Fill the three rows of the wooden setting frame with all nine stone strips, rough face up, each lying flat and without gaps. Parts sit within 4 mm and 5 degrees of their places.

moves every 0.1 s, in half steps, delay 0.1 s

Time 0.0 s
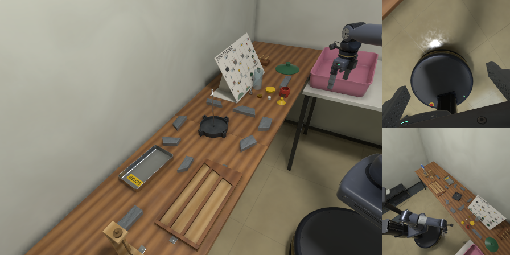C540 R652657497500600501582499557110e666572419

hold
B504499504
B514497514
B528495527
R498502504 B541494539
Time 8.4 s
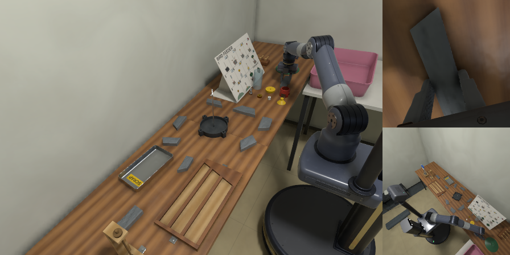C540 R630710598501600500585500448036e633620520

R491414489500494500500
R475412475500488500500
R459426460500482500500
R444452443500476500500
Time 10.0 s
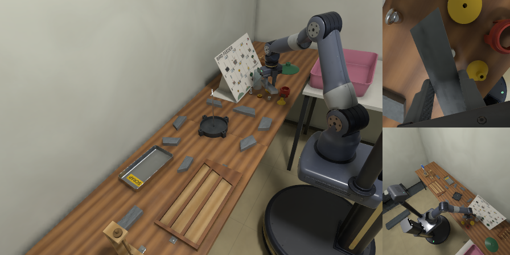C540 R590690553504600502595496532036e615585485

R449494433500464500500
R450496434499464498500
R450496434501462497500
R450494434502462499500
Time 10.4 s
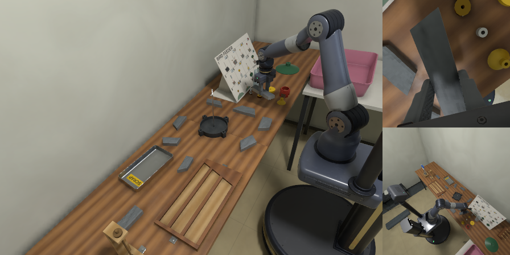C540 R579690538505600504582494557036e611582477

R449494433502462499500
R450496434500464500500
R452496433500464500500
R449494433502462499500
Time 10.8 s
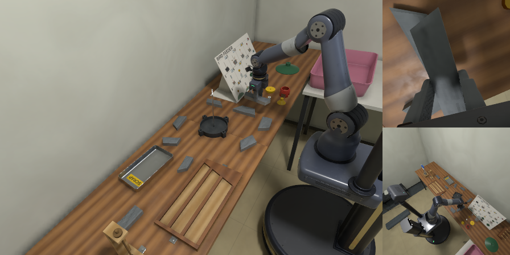C540 R569690526504600506565493576036e609580471

R450494434503462501500
R450496434500464500500
R450494434500464500500
R450494434503462501500
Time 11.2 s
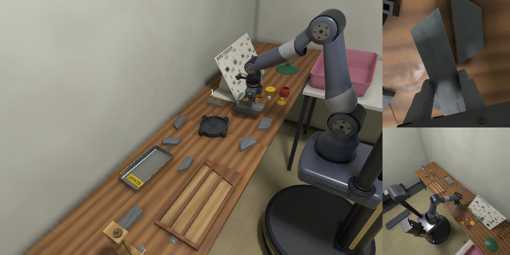C540 R558689511503600508541491591036e606578464

R452494433503462501500
R451496432500462500500
R450496434500462500500
R449496435501464502500
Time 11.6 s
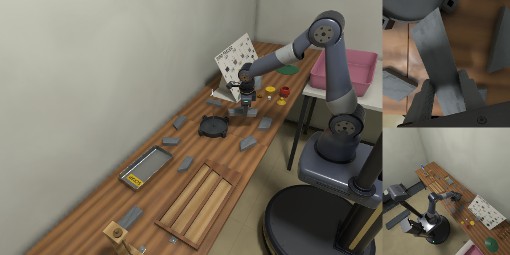C540 R545688495501599510510490599036e602578456

R450496434501464502500
R449496433503462501500
R449496433503462501500
R449496435501462502500
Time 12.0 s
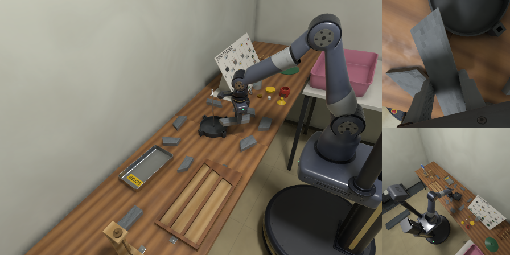C540 R534688480498599512481488597036e597579451

R450496437501462502500
R448496434501462502500
R449498433501464502500
R449498435501464502500
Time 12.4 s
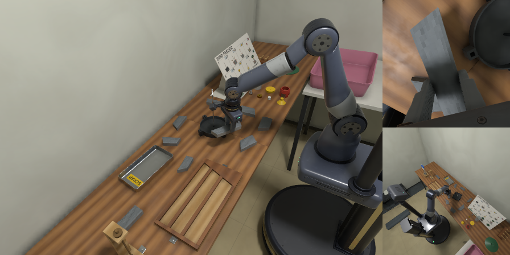C540 R522688466494599512455487588036e592581446

R447498436501462502500
R445498433501462502500
R444498431499464503500
R438498425499466503500
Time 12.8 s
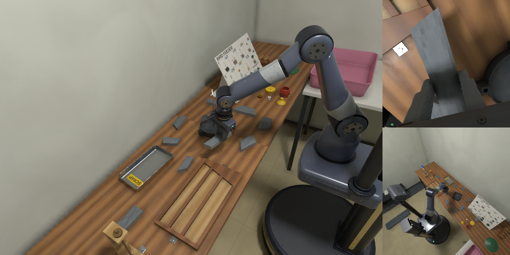C540 R510688451490599511432485572036e585585440

R435500420501470502500
R436502422501478502500
R443500434499486503500
R458498451
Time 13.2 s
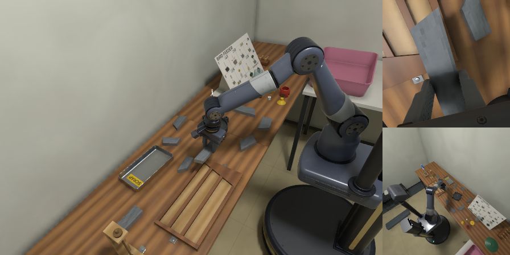C540 R496689435488599509419484557036e576591434

R474498469
R490498487500500500500
hold
hold
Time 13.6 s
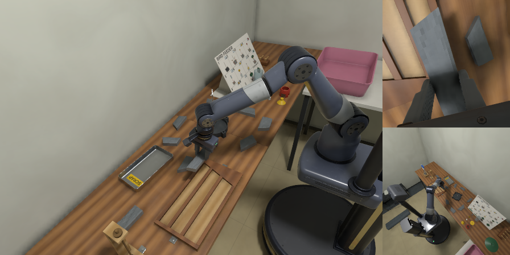C540 R491689429487599509418484556036e573594432

hold
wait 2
R504496502
R505496504
hold
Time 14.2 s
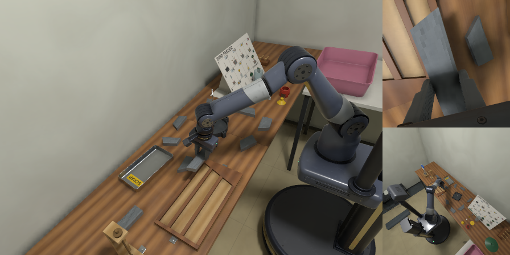C540 R491689429487599509418484556036e574594432

hold
hold
R499502494
R496512486498498501500
R490526473
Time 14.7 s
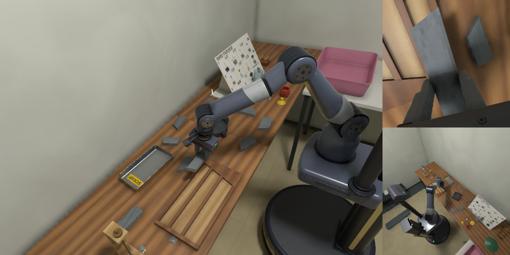C540 R490690428487599509418485555036e573595431

R487536468
R489538471498500501500
R493534481
R498526492
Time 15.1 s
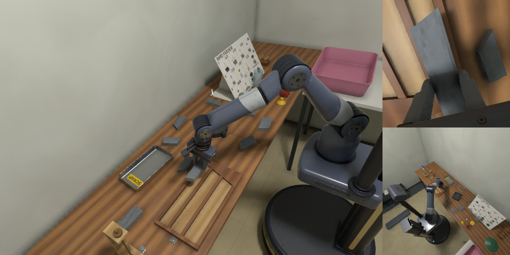C540 R488699422487599508418485555036e568600428

R502520499
R503518501
R503520501
R503518501
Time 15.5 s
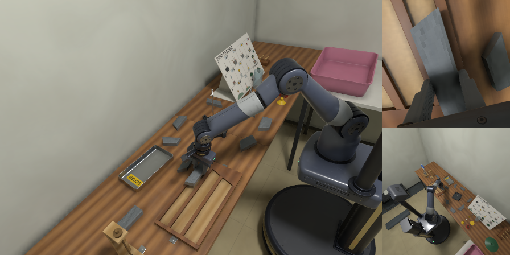C540 R487703422487599507418485555036e567602428

R503514501
R504506500
R505502497
R503500498493498493500
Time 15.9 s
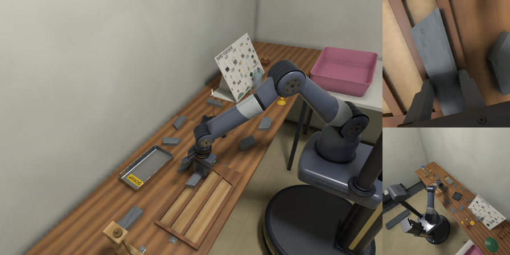C540 R488707421487599507418485555036e565603428

R502504499488498484500
R501508502487500482500
R502508503492500486500
R502502503496500493500
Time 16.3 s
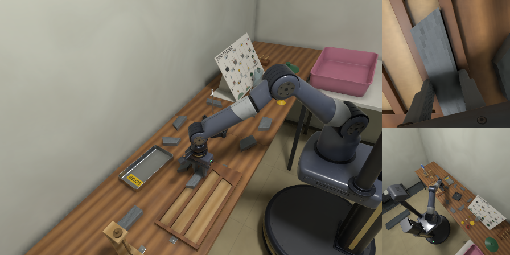C540 R487708422499600500417499555036e561608430

R502500503497500499500
hold
hold
R502496499500500500500
hold
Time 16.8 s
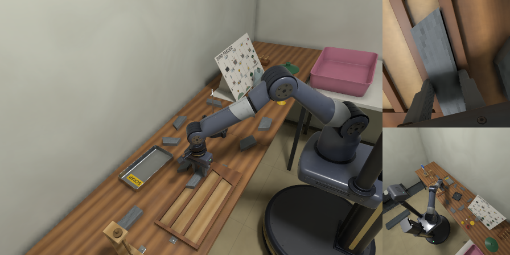C540 R488708422500600499417500555036e561609430

hold
hold
R501498502500500500510
R501498502500500500505
hold
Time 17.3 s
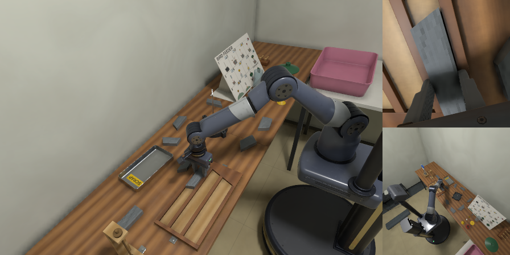C540 R487708422500600499417500555042e561609430

hold
hold
hold
R503486501
R505474504498500501500
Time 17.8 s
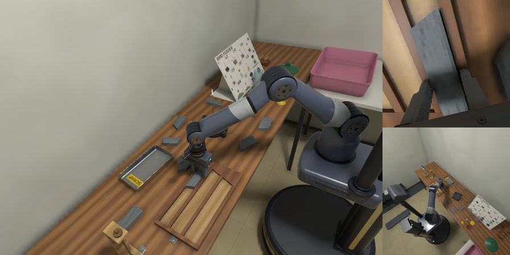C540 R487707422500600499417500555041e561608430

R517468513
R532466525500502500529
R554472542500508500500
R574480556500514500500
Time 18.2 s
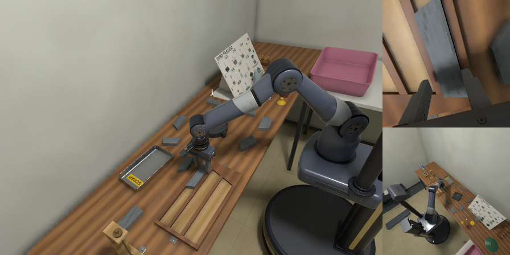C540 R492702426499600499417500556049e565603432

R585486563500520500500
R587490566502522499500
R588494568502522499500
R587498566500524500500
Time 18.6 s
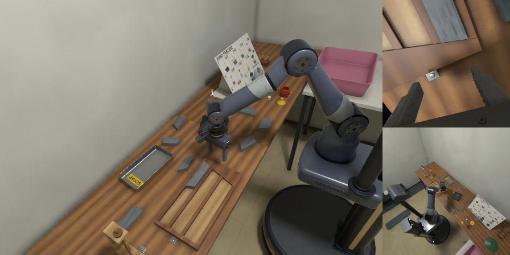C540 R512699441499600499428500570070e579589440

R587500566500524500500
R587502566501522497500
R588504568501522497500
R586508567502522499500
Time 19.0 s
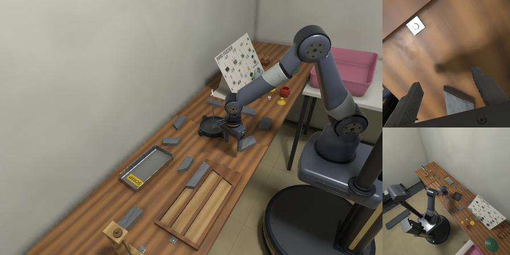C540 R531700456499600499441500581070e590582446

R580516561502520499500
R570522553500516500500
R548524536500510500500
R526522519
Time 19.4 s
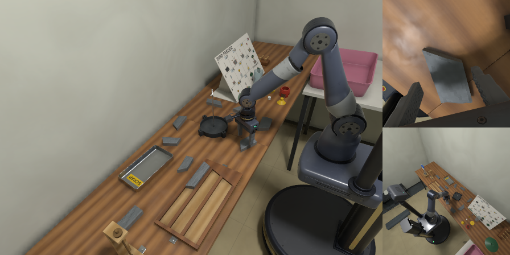C540 R546705467499600499452500588070e595580451

R510516505
hold
hold
R501498502
hold
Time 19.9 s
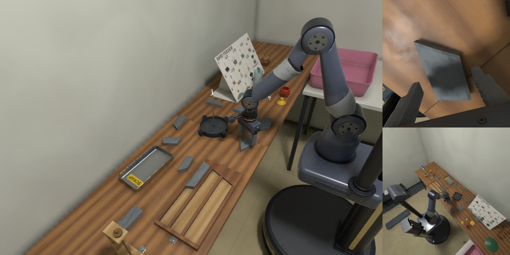C540 R547707468499600500452500588070e594581452

R501502502
R500508500
R502516499501500497500
R502522499501498497492
R500518500
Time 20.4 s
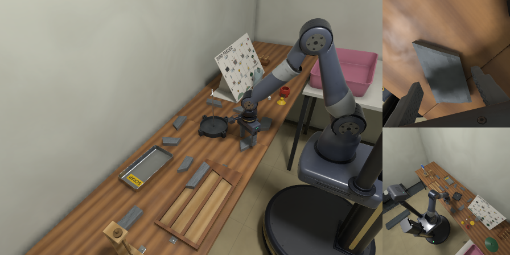C540 R547709468500600500452500588070e592582453

R500512500
hold
hold
R503498501500500500460
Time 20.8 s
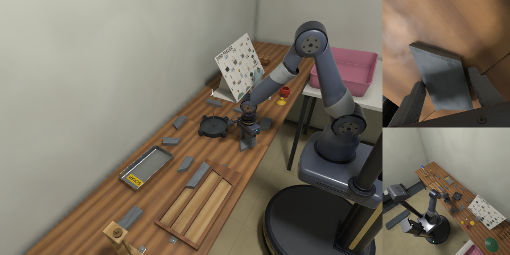C540 R546712468501600500451501587062e590583453

R503498501500500500460
R503500501500500500460
R500500500501500502490
R500500500501500502490
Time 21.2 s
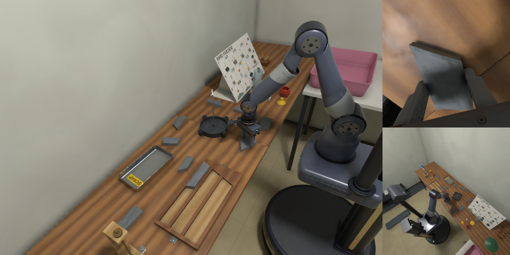C540 R547712468501600500451501587052e590583453

R500500500498500501490
hold
hold
hold
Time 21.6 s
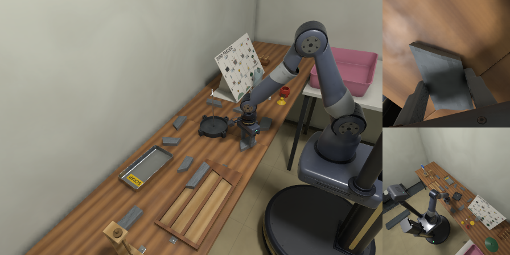C540 R547712468501600500451501587052e590583453

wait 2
R503486501
R500472496
R489452478500498500500
R476442456500494500500
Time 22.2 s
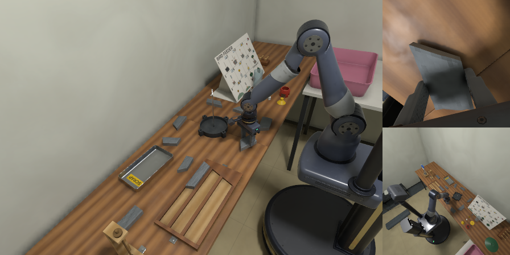C540 R546708467500600499451501587052e593581451

R464446433499488498500
R454458418496484498500
R450470411494480499500
R449478409494478499500
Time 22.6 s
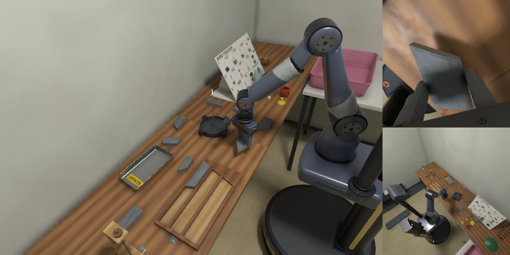C540 R539699454502600499444502583052e595579445

R451484408496478498500
R450488406496480498500
R450492406496480498500
R449494409494480499500
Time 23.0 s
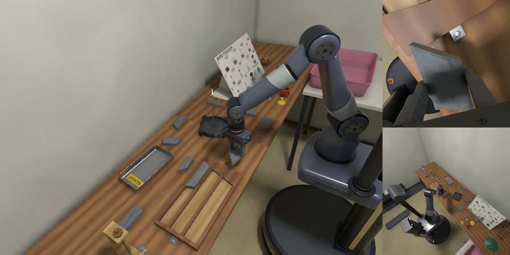C540 R528695433504600497432505573052e589582437

R448496408494478499500
R451498408496478498500
R454502413497482499500
R458508425497486499500
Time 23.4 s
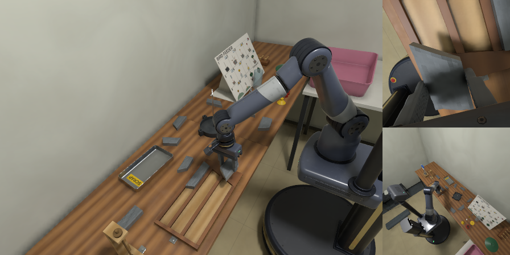C540 R515695411507600495420509559052e578590426

R471512450
R485514472
R496508490498500501500
hold
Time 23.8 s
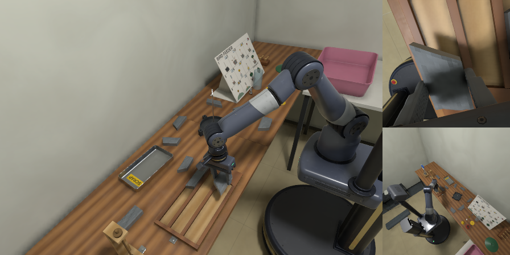C540 R509697401508600494417510556052e574595423

hold
R501496502
R501498502
R503510501502500499500
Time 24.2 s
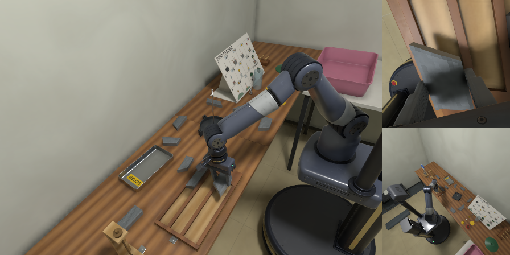C540 R509698401508600494417510555052e574595422

R503524501502498499500
R502528499
R501524502
R501518502
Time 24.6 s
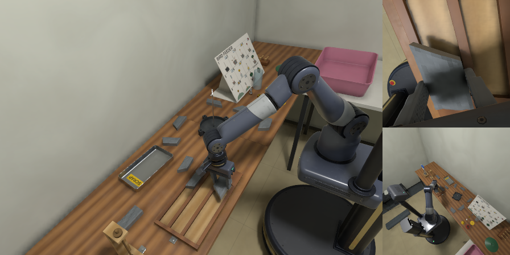C540 R509704401509600495417510555052e571598422

R503514501
R501508502
R499502503
R500502504504500507500
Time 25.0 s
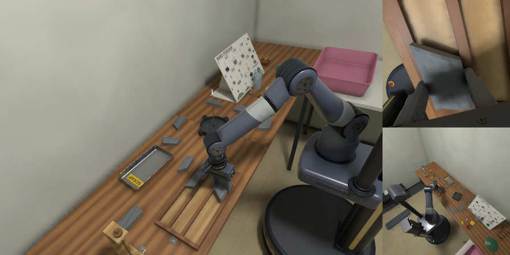C540 R509706401509599495417510555052e570599421

R502506503507500512500
R503506501507500512500
R503506501506500510500
R503502501
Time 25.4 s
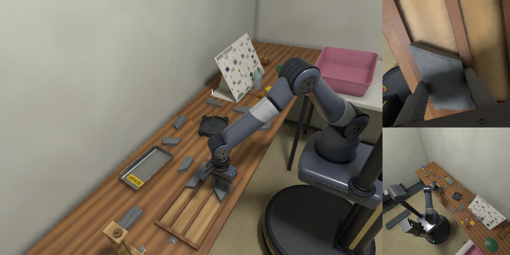C540 R509708401501600499417502555052e572598420

hold
hold
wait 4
R500500500501500502510
R501500502501500502505
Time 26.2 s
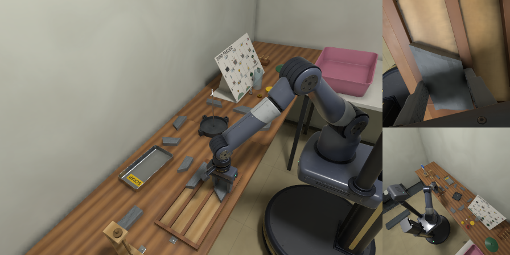C540 R509708401500600500417500555052e572597420

R503498501
hold
hold
hold
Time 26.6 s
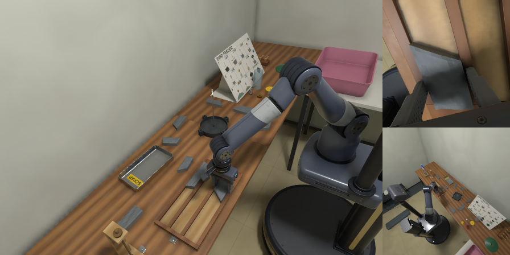C540 R509708401499600501417499555057e573597420

R501486502
R502472503
R507460519500502500500
R515458540499504498513
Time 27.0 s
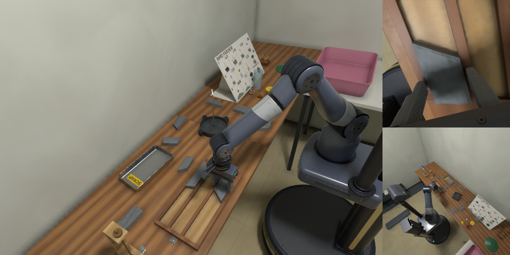C540 R510703403500600501417499556057e575594421

R525462567500510500500
R533468588500516500500
R535474598500526500500
R535480598500534500500
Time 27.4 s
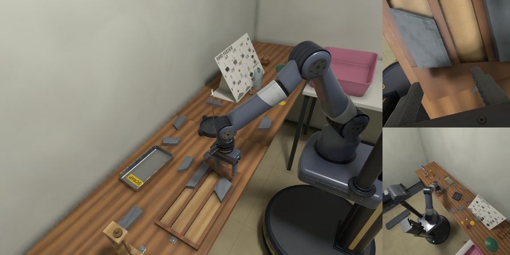C540 R515697417500600500422500563070e580589427

R536484600500538500500
R535488598502538499500
R535490598502538499500
R535490598500538500500
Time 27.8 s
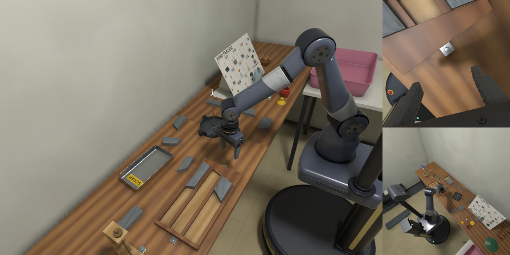C540 R523694441500600500446500584070e588582439

R535492598500538500500
R535494598502538499500
R536496597502538499500
R536496597500538500500
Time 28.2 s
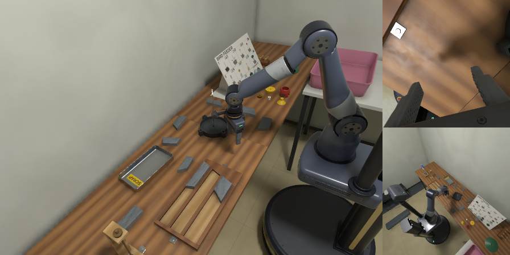C540 R530693463500600500472500596070e593580448

R536500600500538500500
R536502600502538499500
R535504598502538499500
R534504597501538502500
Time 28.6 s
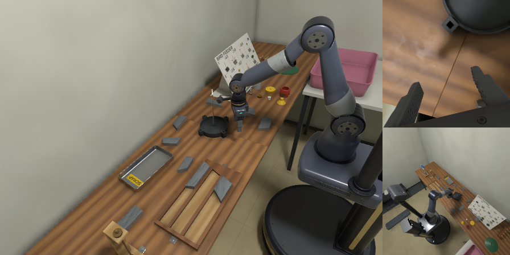C540 R538693484500600500501500600070e596581457

R534508597501538502500
R534508597502538499500
R535510598502538499500
R535514596500538500500
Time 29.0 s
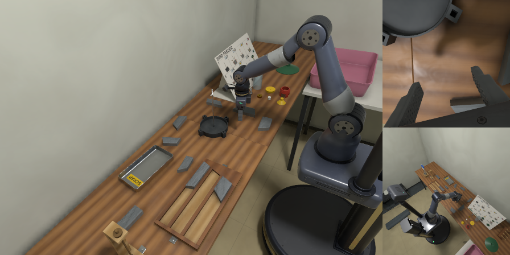C540 R544695503500600500526500597070e597582464

R535518598500538500500
R534520597502534499500
R532528591503526501500
R529534581501518502500
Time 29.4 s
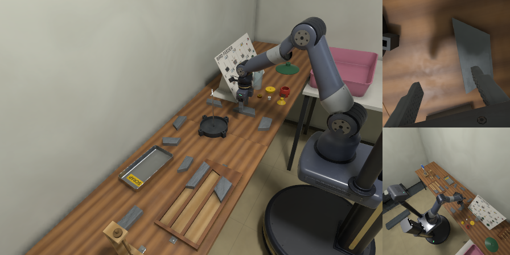C540 R551699524500600500551500586070e597587476

R521532553500510500500
R511526526
R505514509
R501502502
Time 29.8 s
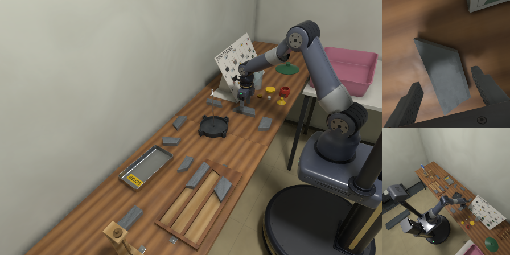C540 R555706534500600500556500583070e596593485

hold
hold
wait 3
R501500497
hold
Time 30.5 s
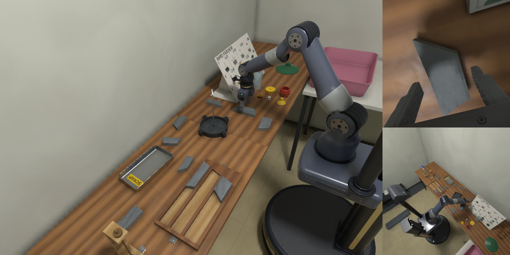C540 R555706534500600500556500583070e596593485

hold
hold
R503502498
R505508497
R507518496
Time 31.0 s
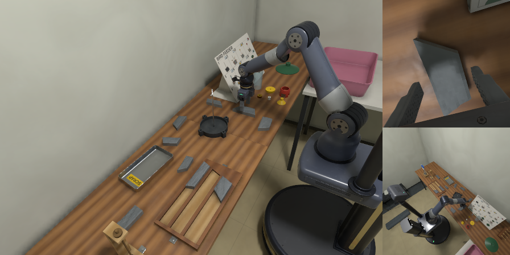C540 R555707534500600500556500583070e596593485

R509524495500498500492
R507522496
R503514498
hold
